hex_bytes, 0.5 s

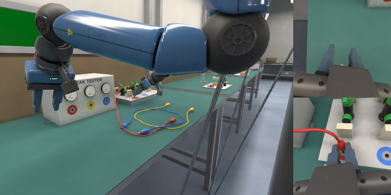R -65 209 943, -72 61 32, 40 0 92, 15. L -274 124 410, -44 85 31, 73 13 68, 34. Base. Camera 1078, 0 25 97, 100 1 0

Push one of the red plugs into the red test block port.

88A7FF78B800800800EF0800800800800800800A2E800800800
